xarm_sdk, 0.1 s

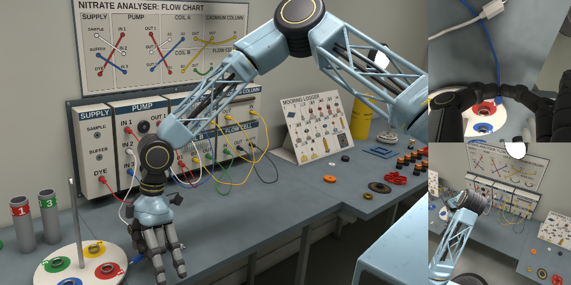R 658 310 41, -5 17 -98, -100 2 5, 0, tips 0 -14 157, 30 115 165, 0 9 160, -30 115 165. Base. Camera 13 701 652, 67 -65 -37, -68 -73 3
arm.set_servo_cartesian([657.8, 309.5, 41.2, 176.9, 10.0, -91.7])
arm.set_gripper_position(0)
arm.move_thumb(0.0, -13.6, 157.2)
arm.move_index(30.3, 114.8, 165.4)
arm.move_middle(0.0, 8.7, 160.0)
arm.move_ring(-30.3, 115.2, 164.5)
base.move(0.0, 0.0, 0.0)

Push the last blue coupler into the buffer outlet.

arm.set_servo_cartesian([662.8, 308.4, 45.0, 176.9, 9.9, -92.7])
arm.move_thumb(0.0, -11.8, 156.6)
arm.move_index(30.3, 118.5, 161.7)
arm.move_middle(0.0, 3.7, 157.5)
arm.move_ring(-30.3, 114.7, 164.4)
base.move(0.2, 0.0, 0.0)
